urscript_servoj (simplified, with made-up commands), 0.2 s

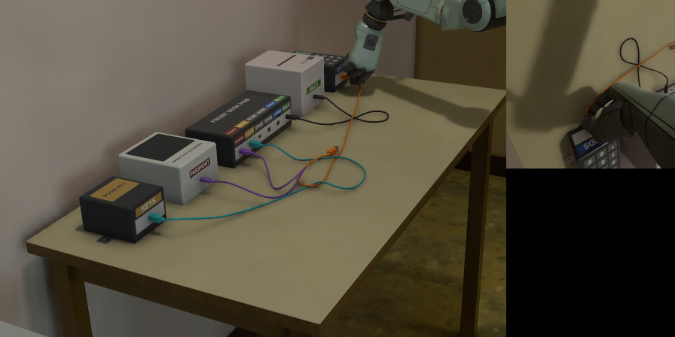R joints 44 42 51 17 -77 -158, 645 -483 50, 54 -54 -65, -5 75 -66, 0, tips 30 62 142, 29 79 151, 7 49 77, -13 45 71. Torso joints 665. Base. Camera 340 1756 805, 24 -88 -42, -97 -24 -5
servoj([0.7614, 0.7371, 0.8904, 0.3027, -1.3460, -2.7596])
rq_move(255)
set_thumb([0.030, 0.062, 0.142])
set_index([0.029, 0.079, 0.151])
set_middle([0.007, 0.049, 0.077])
set_ring([-0.013, 0.045, 0.071])
set_torso([0.665])
set_base([0.000, 0.000, 0.0000])

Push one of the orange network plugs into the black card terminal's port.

servoj([0.7566, 0.7550, 0.8576, 0.3082, -1.3144, -2.7654])
set_thumb([0.025, 0.064, 0.142])
set_index([0.028, 0.065, 0.148])
set_base([0.000, 0.000, 0.0002])
